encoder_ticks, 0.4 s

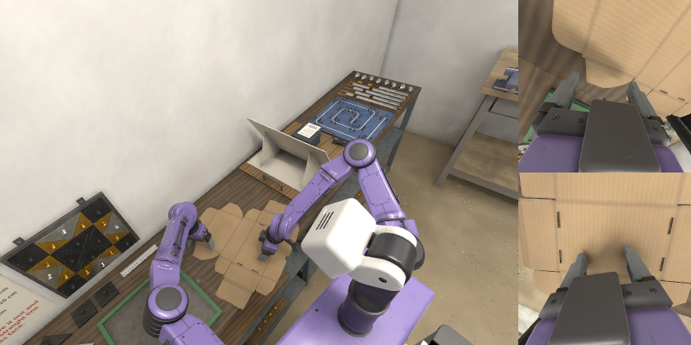R joints 119 34 47 125 -94 -49 74, 445 -72 19, 32 22 -92, 57 -82 0, 70. L joints 103 13 60 58 -36 -90 9, 620 104 53, -3 -2 -100, -82 -57 4, 90. Torso joints 673. Base. Camera 27 213 976, 56 -41 -72, -66 -74 -9
3407,2430,2581,3470,979,1494,2886,70,3216,2200,2731,2709,1641,1025,2148,90,673,0,0,2048

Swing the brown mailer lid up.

3402,2429,2577,3477,976,1490,2892,70,3215,2198,2731,2706,1642,1024,2147,90,673,0,0,2048
